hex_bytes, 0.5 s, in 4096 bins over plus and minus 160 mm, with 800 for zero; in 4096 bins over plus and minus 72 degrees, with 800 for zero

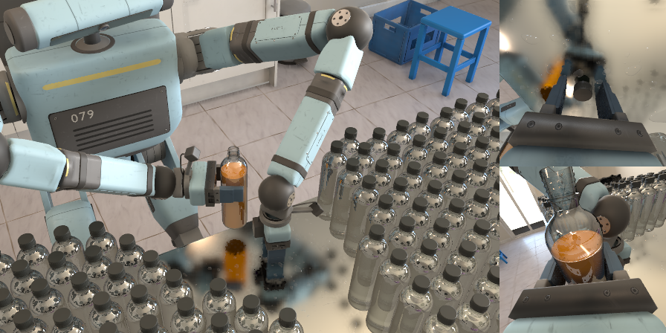R -21 790 878, 100 0 -1, -1 0 -100, 56. L 60 938 822, 0 100 0, 16 0 -99, 50. Camera 951, 0 64 76, 100 -1 0

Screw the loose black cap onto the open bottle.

80080080080080080076B8057F78047FE80E800FF0
